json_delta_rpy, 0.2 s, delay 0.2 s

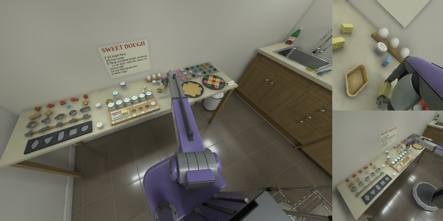R 817 -253 45, 0 0 -100, 100 0 0, 11, tips 15 23 122, 15 66 123, 6 34 81, -8 30 73, -17 31 65. Base. Camera 23 136 811, 53 -27 -80, -45 -89 0

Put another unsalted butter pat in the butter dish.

{"arm": {"position": {"x": -10.4, "y": 36.5, "z": 25.0}, "rotation": {"roll": 0.1, "pitch": 0.9, "yaw": -0.5}, "grip": 0.00, "middle": {"middle_x": 0.5, "middle_y": -0.5, "middle_z": -1.3}, "ring": {"ring_x": 0.0, "ring_y": -0.3, "ring_z": -1.2}, "little": {"little_x": 0.1, "little_y": 0.5, "little_z": -1.1}}}
